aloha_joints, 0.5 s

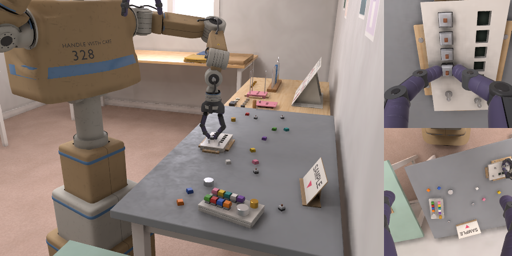R joints 149 -17 -132 52 70 104 -152, 283 28 1355, 0 0 -100, 0 100 0, 126, tips 0 -74 146, 0 74 147. L joints 83 49 -112 105 -65 -12 -19, 330 337 876, 0 0 -100, 96 29 0, 11, tips 0 13 146, 0 -14 146. Torso joints 593. Base. Camera 1039 -750 1378, -56 75 -34, 80 60 -1
[1.444, 0.861, -1.949, 1.838, -1.129, -0.205, -0.329, 0.08, 0.000, 0.013, 0.146, 0.000, -0.014, 0.146, 2.602, -0.296, -2.301, 0.911, 1.215, 1.807, -2.649, 1.00, 0.000, -0.074, 0.146, 0.000, 0.074, 0.147, 0.593, 0.000, 0.000, 0.000]

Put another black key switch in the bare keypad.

[1.510, 0.919, -1.928, 1.917, -1.196, -0.175, -0.321, 0.18, 0.000, 0.020, 0.146, 0.000, -0.020, 0.147, 2.604, -0.296, -2.300, 0.912, 1.215, 1.807, -2.648, 1.00, 0.000, -0.074, 0.146, 0.000, 0.074, 0.147, 0.593, 0.000, 0.000, 0.000]
